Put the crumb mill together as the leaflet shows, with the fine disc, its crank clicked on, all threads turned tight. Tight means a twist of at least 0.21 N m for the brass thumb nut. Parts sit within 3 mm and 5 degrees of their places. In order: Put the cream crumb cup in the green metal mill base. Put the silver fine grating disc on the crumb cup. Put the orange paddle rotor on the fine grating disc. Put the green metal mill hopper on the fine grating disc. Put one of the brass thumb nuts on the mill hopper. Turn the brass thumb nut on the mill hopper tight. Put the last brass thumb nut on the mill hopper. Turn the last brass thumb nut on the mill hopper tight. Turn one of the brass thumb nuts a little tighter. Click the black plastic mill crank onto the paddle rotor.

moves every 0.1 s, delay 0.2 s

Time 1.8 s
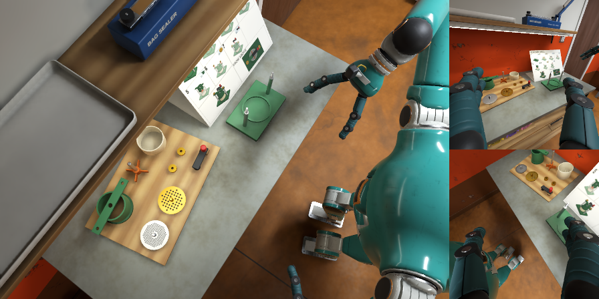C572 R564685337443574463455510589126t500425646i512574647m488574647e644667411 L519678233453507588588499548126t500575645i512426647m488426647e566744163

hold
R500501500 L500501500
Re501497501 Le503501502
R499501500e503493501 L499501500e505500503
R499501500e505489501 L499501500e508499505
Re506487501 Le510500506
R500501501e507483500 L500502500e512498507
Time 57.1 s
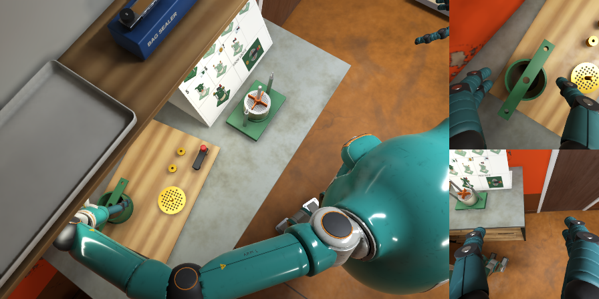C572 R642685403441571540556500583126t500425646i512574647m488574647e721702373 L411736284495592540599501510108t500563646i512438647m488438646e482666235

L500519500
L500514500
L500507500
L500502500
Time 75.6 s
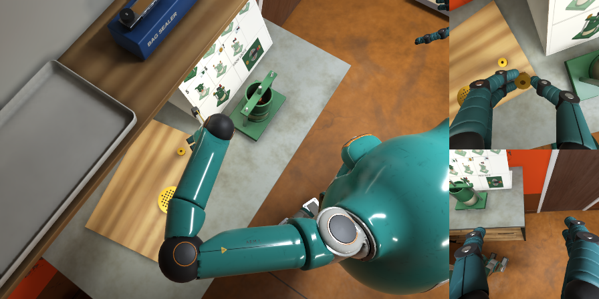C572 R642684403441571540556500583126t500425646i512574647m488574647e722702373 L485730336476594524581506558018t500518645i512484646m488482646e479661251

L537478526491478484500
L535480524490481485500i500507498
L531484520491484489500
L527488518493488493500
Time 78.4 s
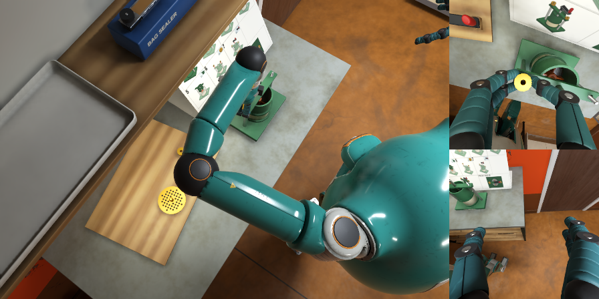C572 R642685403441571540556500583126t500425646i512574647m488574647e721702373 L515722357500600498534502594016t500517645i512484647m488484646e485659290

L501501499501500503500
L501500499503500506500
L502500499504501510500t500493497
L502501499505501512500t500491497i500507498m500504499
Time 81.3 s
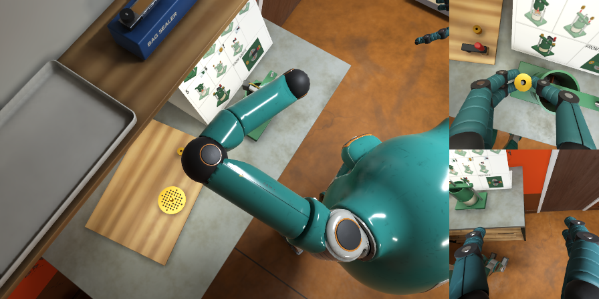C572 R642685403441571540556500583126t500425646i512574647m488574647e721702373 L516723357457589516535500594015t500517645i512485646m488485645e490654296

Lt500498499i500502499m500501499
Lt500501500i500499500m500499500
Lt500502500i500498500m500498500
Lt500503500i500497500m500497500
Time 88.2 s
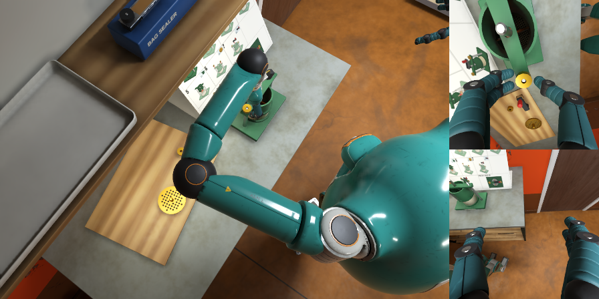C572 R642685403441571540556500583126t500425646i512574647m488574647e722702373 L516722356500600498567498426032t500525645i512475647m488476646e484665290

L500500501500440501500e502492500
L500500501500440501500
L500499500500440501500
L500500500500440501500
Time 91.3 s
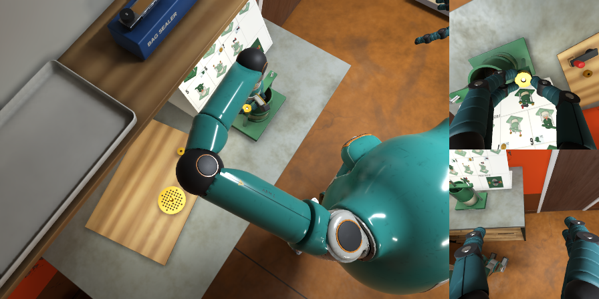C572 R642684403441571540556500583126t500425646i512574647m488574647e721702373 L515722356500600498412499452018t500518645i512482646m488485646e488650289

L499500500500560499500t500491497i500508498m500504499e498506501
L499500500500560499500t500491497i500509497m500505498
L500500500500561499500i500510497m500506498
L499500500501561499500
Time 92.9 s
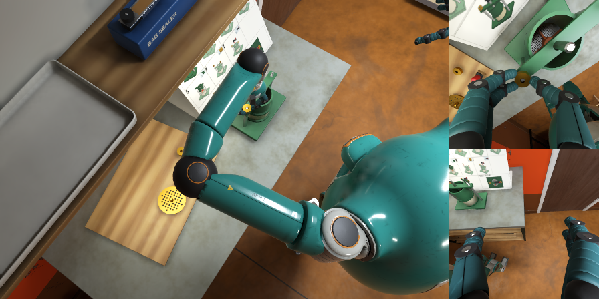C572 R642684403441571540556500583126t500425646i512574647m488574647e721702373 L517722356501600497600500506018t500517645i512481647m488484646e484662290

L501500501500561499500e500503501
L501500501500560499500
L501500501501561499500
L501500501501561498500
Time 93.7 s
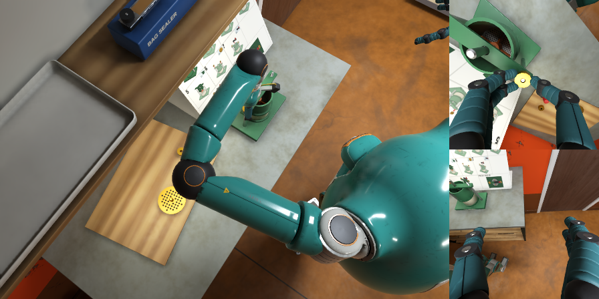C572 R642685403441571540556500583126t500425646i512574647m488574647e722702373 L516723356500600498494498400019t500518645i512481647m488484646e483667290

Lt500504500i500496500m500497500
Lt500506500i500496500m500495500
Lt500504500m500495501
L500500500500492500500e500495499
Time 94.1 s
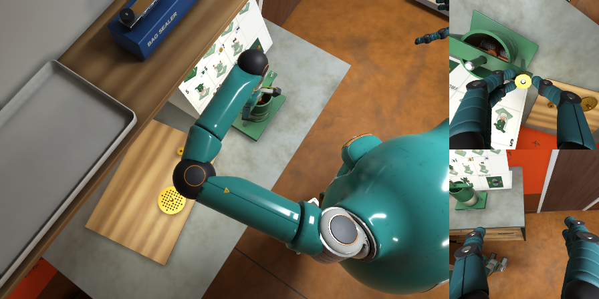C572 R642685403441571540556500583126t500425646i512574647m488574647e722702373 L516722356500600498481498402026t500522646i512478647m488480646e483668290

L500500500500470500500
L501499501500450501500
L501500501499441501500
L501500501499440501500e502494501
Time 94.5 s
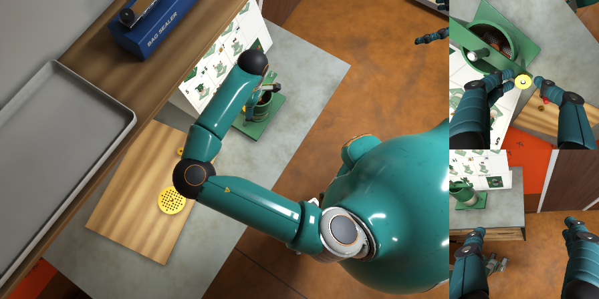C572 R642685403441571540556500583126t500425646i512574647m488574647e721702373 L516723356500600498511498401032t500525646i512476647m488476647e483667290

L500500501500440501500
L500499502500440501500
L500501501500439501500e501494500
L500499501500440501500
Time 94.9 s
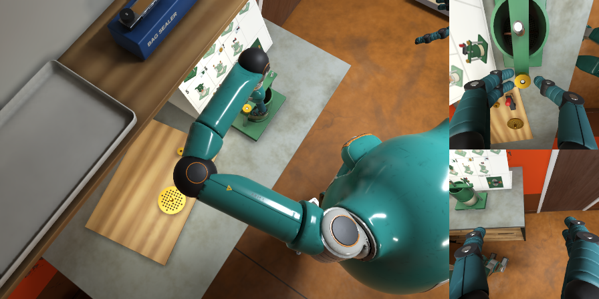C572 R642684403441571540556500583126t500425646i512574647m488574647e722702373 L517722356500600498584498446032t500525646i512476647m488476647e484664290

L499499501500440501500
L499500501500439501500
L499500501500440501500e502492500
L499500501500440501500
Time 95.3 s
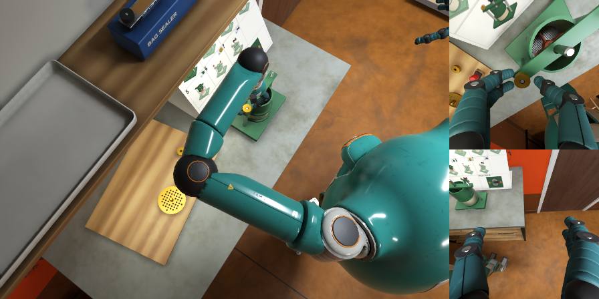C572 R642685403441571540556500583126t500425646i512574647m488574647e722702373 L517722357501600498594500533032t500525646i512476647m488476647e484662290

L498500500499440501500
L499500499499440501500
L499500499500440501500e502491499
L499500499500440501500
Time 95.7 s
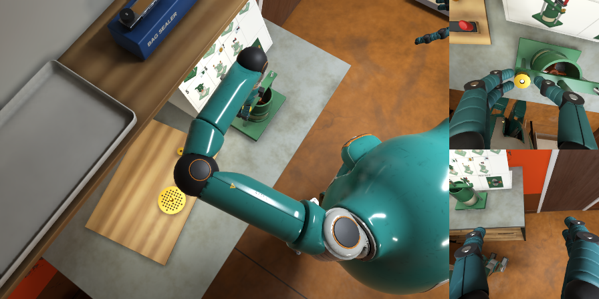C572 R642685403441571540556500583126t500425646i512574647m488574647e721702373 L516722357501600498533502594032t500525646i512476647m488476647e485660290

L499499499500440501500
L500499499500440501500
L500500499499440501500
L500501499499440501500e503492500
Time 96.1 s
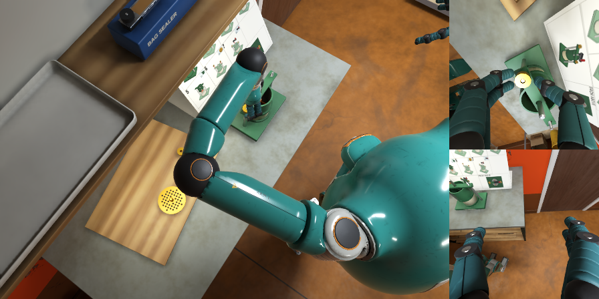C572 R642684403441571540556500583126t500425646i512574647m488574647e721702373 L516722357500600498447502585032t500525646i512476647m488476647e486656289

L500500500500439501500
L500500499500440501500
L501501498499440501500e503492500
L501499499500445501500t500494500i500507500m500506500
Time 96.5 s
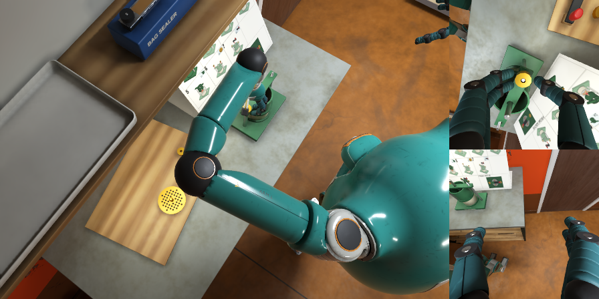C572 R642684403441571540556500583126t500425646i512574647m488574647e722702373 L516722356500600498401501511032t500525646i512476647m488476647e487653289

L501499500500459501500t500493500i500506500
L500500500500475500500t500495499i500504499m500504499
L500500500500489500500t500496500i500505500m500505500
Lt500499500i500506500m500505500
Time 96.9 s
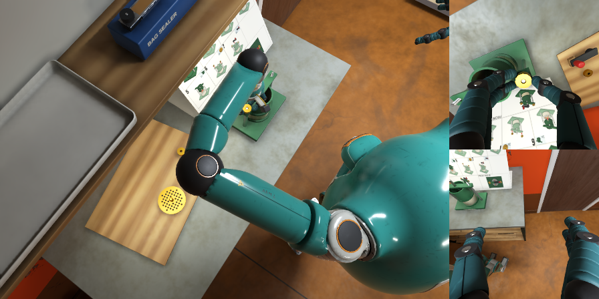C572 R642685403441571540556500583126t500425646i512574647m488574647e722702373 L516722356500600498417499444023t500520646i512481647m488480647e488650289

Li500501500
L501500500500500500500t500496499i500502499m500502499
Lt500491497i500504498m500504498
Lt500488495i500507497m500506497
L500500500500507500500t500491497i500505498m500505498
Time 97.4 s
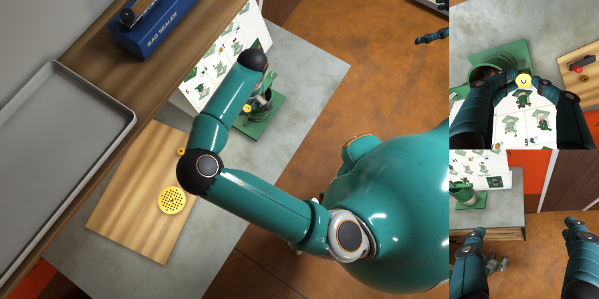C572 R642685403441571540556500583126t500425646i512574647m488574647e722702373 L516722356500600498421499439020t500520646i512483647m488483647e488650289

L500500500500530499500
L500500500500550499500t500491497i500505498m500506498e498505500
L499500501500559499500t500490496
L500500501500560499500t500489496i500506498m500507498
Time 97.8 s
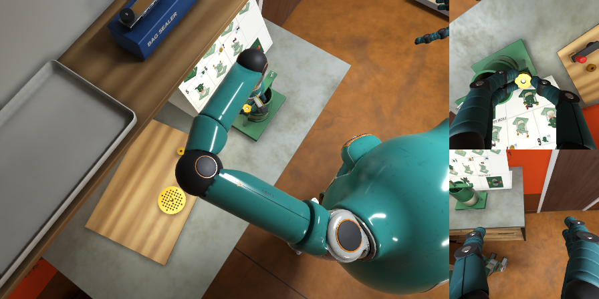C572 R642685403441571540556500583126t500425646i512574647m488574647e722702373 L516722356501600498406500465018t500518645i512484646m488483646e487651289

L500501501500560499500i500507498
L500501501501561499500e498506500
L500500501501561499500
L500501501500560499500m500508497
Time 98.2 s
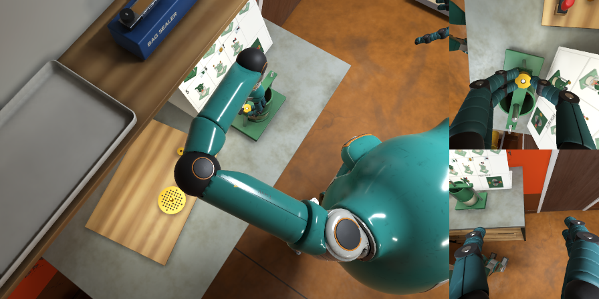C572 R642684403441571540556500583126t500425646i512574647m488574647e722702373 L516723356500600498414502551017t500518645i512484646m488483646e486655289

L501501501500561499500
L501501501500560499500e499505502
L501501501500560499500
L501501501500561499500
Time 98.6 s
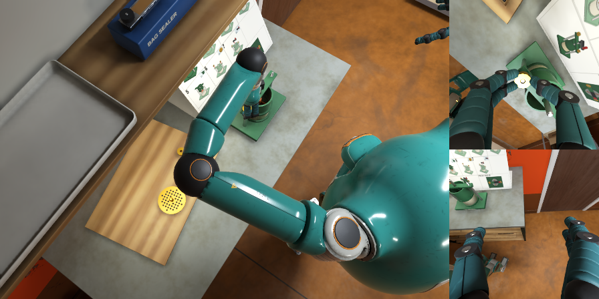C572 R642685403441571540556500583126t500425646i512574647m488574647e722702373 L516723357501600498487502599017t500518645i512483646m488483646e485658290

L501501501501561499500
L501501500501560499500e499505500
L501501500500560499500
L501501500500560499500
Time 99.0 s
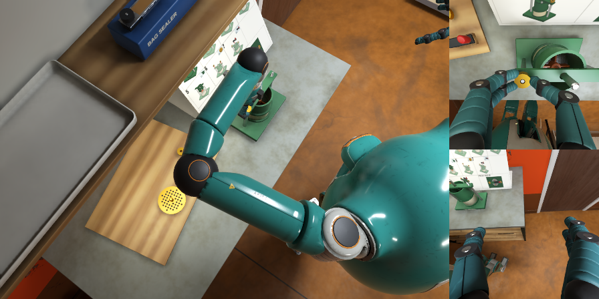C572 R642684403441571540556500583126t500425646i512574647m488574647e721702373 L516723357500600498570501572017t500517645i512483646m488482646e485661290

L501501500500560499500
L500500500500560499500e499504500
L500501499500560498500
L500500499500560498500
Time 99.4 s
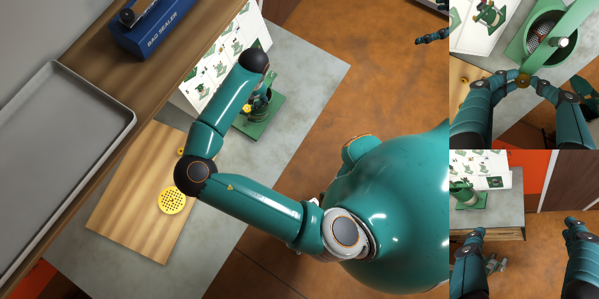C572 R642685403441571540556500583126t500425646i512574647m488574647e722702373 L517723357500600498600500491017t500517645i512483646m488482646e484663291

L500500499500560499500
L500501500501560499500e499504499
L500500500500560499500
L500500500500556499500t500494498i500504499m500505499
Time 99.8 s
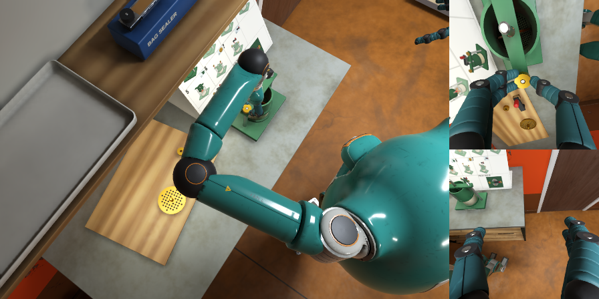C572 R642685403441571540556500583126t500425646i512574647m488574647e722702373 L517723356500600498555498417017t500517645i512484646m488482646e484666290

L500501500500542499500t500498500i500501500m500501500
L500500500500525499500t500501500i500499500m500499500
L500500500500512500500t500502500i500497500m500497500
Lt500503500i500496500m500496500
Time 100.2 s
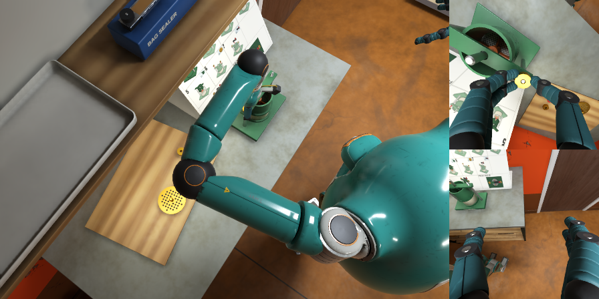C572 R642685403441571540556500583126t500425646i512574647m488574647e722702373 L516723356500600498487498401019t500519646i512483647m488482646e483667290

L500501500500500500500t500505500i500494500m500494500
Lt500505500i500495500m500495500
L500500500500497500500i500496500m500497500
L500499500500477500500
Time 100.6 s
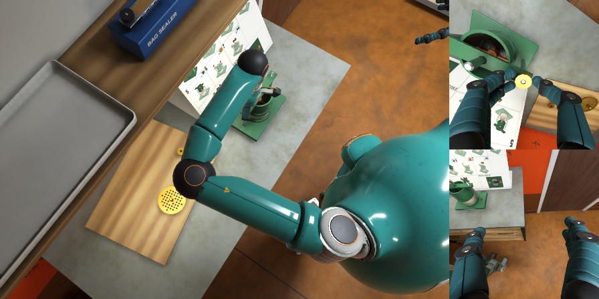C572 R642685403441571540556500583126t500425646i512574647m488574647e722702373 L516723356500600498481498402028t500523646i512478647m488477646e483668290

L501499500500454501500e501493500
L501500501500443501500
L501500501500440501500
L500500501499440501500e502493501
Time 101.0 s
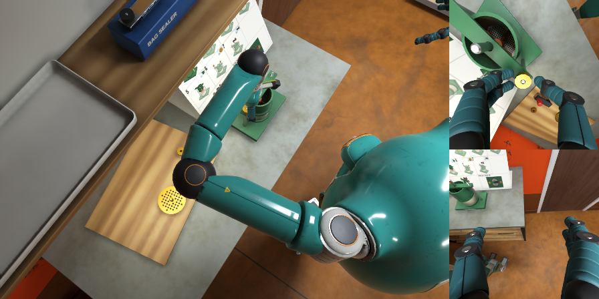C572 R642685403441571540556500583126t500425646i512574647m488574647e722702373 L517723356500600498526498404033t500525646i512476647m488475646e483667290

L500500501500440501500
L500500502500440501500
L500500501500440501500
L500499501500439501500e502493501
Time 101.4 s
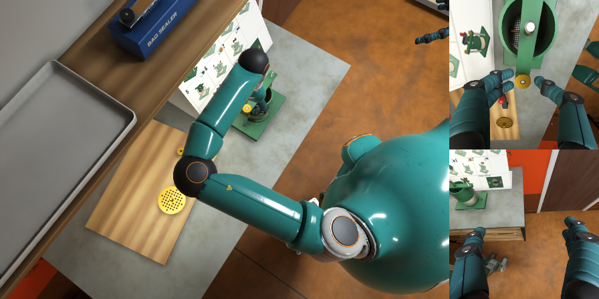C572 R642684403441571540556500583126t500425646i512574647m488574647e722702373 L517723356500600498592499460033t500525646i512476647m488475646e484664290

L499499501500439501500
L499500501500440501500
L499500500500440501500e501493499
L498500500500439501500
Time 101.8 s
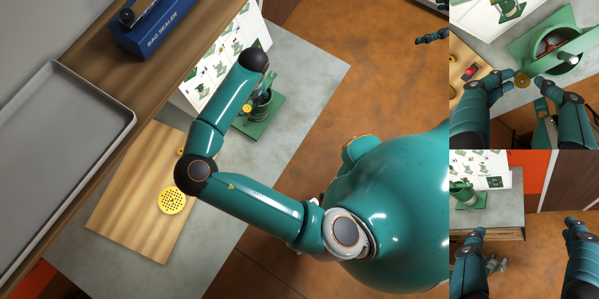C572 R642685403441571540556500583126t500425646i512574647m488574647e722702373 L516723357500600498588501547033t500525646i512476647m488475646e485662291

L498500500500439501500
L499500500500439501500
L499500500500440501500e503491500
L500500499500440501500
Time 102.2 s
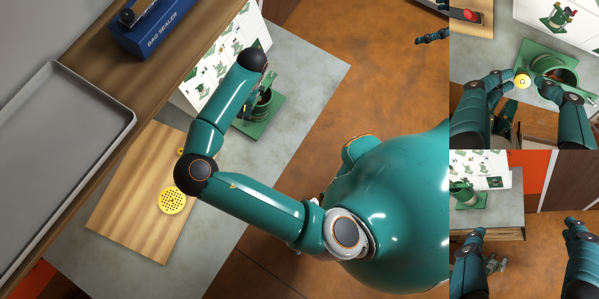C572 R642684403441571540556500583126t500425646i512574647m488574647e721702373 L516723357500600498518502598033t500525646i512476647m488475646e485659290

L500500499500440501500
L500501499499440500500
L499500499499440501500e503491500
L500500499500440501500
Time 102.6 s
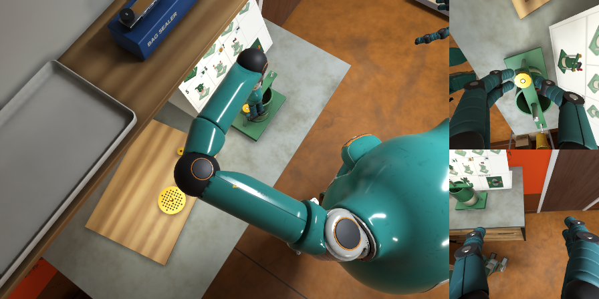C572 R642685403441571540556500583126t500425646i512574647m488574647e722702373 L516723357500600498434502575033t500525646i512476647m488475646e486656290

L501499499500440501500
L501500498500440501500
L501500499500442501500t500496500i500503500m500503500
L500500499500454501500t500488500i500512500m500512500e503493500
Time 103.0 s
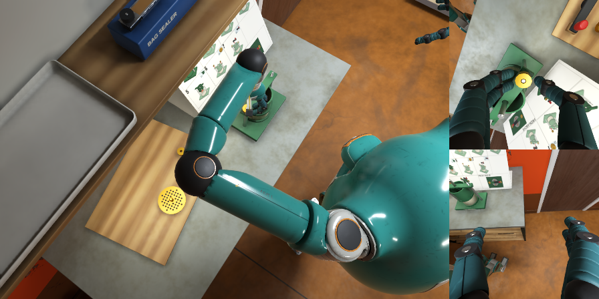C572 R642685403441571540556500583126t500425646i512574647m488574647e721702373 L516723356500600498400500495033t500525646i512476647m488475646e487653289

L500499500500471500500
L500500500500486500500t500496498i500503499m500503499
Lt500494497i500502498m500503498
L501501500500499500500t500490495i500504497m500505497
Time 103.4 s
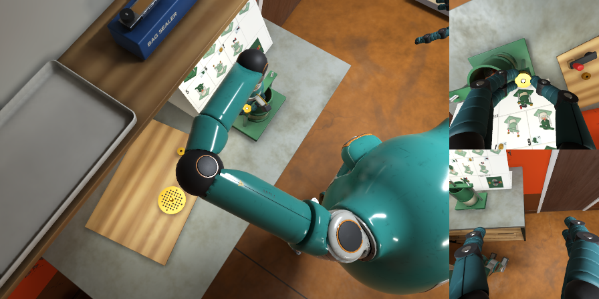C572 R642684403441571540556500583126t500425646i512574647m488574647e722702373 L516722356500600498419499441019t500519647i512483647m488482647e488650289

L501500500i500505498m500506498
Lt500489496i500506498m500507498
L501499500500503500500
L500500500500523500500
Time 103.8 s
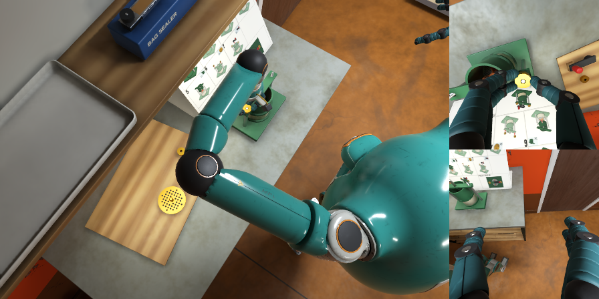C572 R642685403441571540556500583126t500425646i512574647m488574647e722702373 L516723356500600498421499439018t500518645i512483646m488482646e488650289

L500500501500546499500
L500500501500558499500e498506501
L500500501500560499500
L500500501500560499500
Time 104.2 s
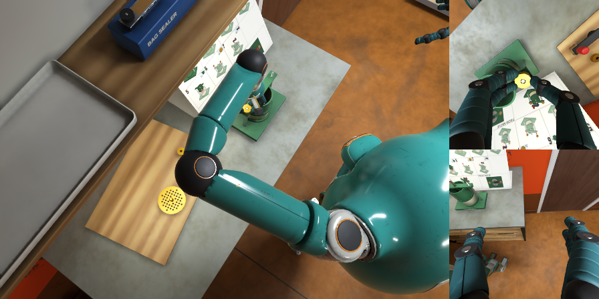C572 R642685403441571540556500583126t500425646i512574647m488574647e722702373 L516723356500600498402500480018t500518645i512483646m488483646e487652289

L500500501500560499500
L500500501500560499500
L500500501500560499500e499504501
L501501501500560499500
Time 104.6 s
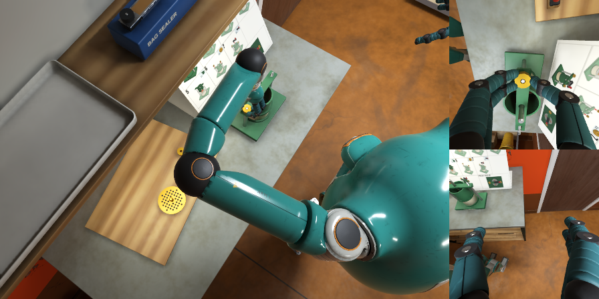C572 R642685403441571540556500583126t500425646i512574647m488574647e722702373 L515723356501600498423502564018t500517645i512483646m488482646e486655289

L501501501501560499500
L501501501501561499500
L501501500500560499500
L501501500500560499500e499504501
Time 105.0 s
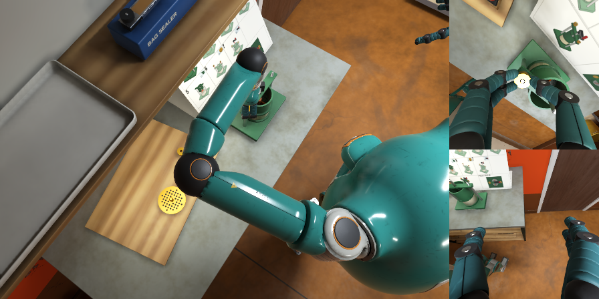C572 R642684403441571540556500583126t500425646i512574647m488574647e722702373 L516723357501600498502502600017t500517645i512483646m488482646e485658290

L501501500500560499500
L501500500501561499500
L500500500501560499500
L500501500500559499500
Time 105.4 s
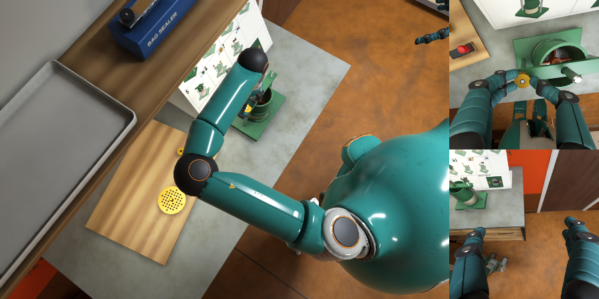C572 R642685403441571540556500583126t500425646i512574647m488574647e721702373 L516723357500600497580501560017t500517645i512483646m488482646e485661290

L500501500500560499500e500504501
L500500500500561499500
L500500500500561499500
L500501500500561498500
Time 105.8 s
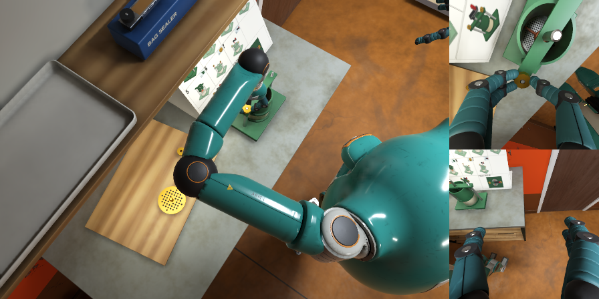C572 R642684403441571540556500583126t500425646i512574647m488574647e721702373 L517723356500600498597499476017t500517645i512483646m488482646e484663290

L500500500500560498500e498504498
L499500500501560499500
L500500500501559499500t500492497i500505499
L500500500500546499500t500497499i500502500m500502499
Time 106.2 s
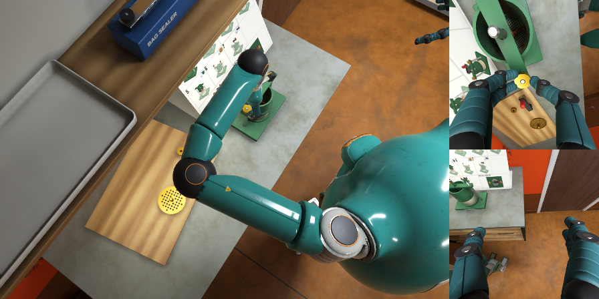C572 R642685403441571540556500583126t500425646i512574647m488574647e722702373 L516723356500600498541498409017t500517645i512483646m488482646e484666290

L500500500500530499500t500501500i500499500m500499500
L500500500500515500500t500502500i500498500m500498500
L500500500500505500500t500503500i500497500m500496500
Lt500503500i500496500m500496500
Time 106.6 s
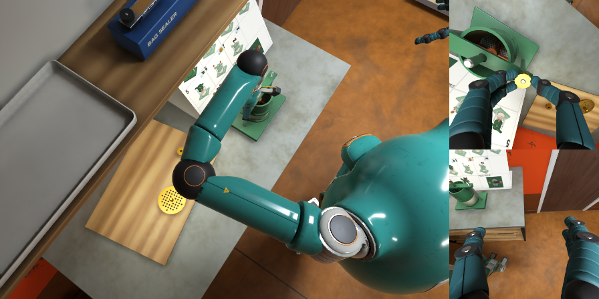C572 R642685403441571540556500583126t500425646i512574647m488574647e721702373 L516723356501600498483498401020t500519645i512482646m488481646e483668290

Lt500505500i500495500m500495500
Lm500497500
L501500500500486500500t500503500
L501500501500463501500e501494500
